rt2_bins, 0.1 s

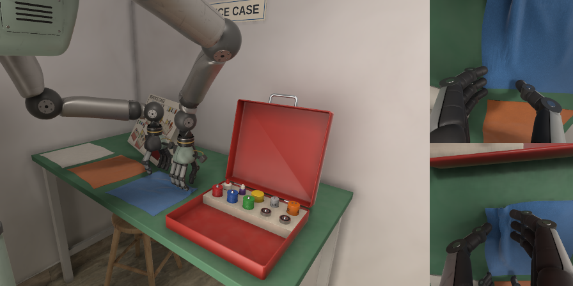R 482 -89 36, 0 0 -100, -100 0 0, 33, tips 0 -26 145, 23 23 146, 0 25 147, -23 23 146. L 495 88 37, 1 0 -100, -100 1 -1, 52, tips 0 35 145, 23 -33 147, 0 -34 147, -23 -32 146. Base. Camera -170 -696 481, 76 56 -31, 60 -80 2

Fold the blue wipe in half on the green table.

0 127 128 128 128 128 128 186 128 128 128 128 128 128 128 128 128 128 128 128 128 128 128 128 128 128 147 128 128 128 128 128 128 128 128 128 128 128 128 128 128 128
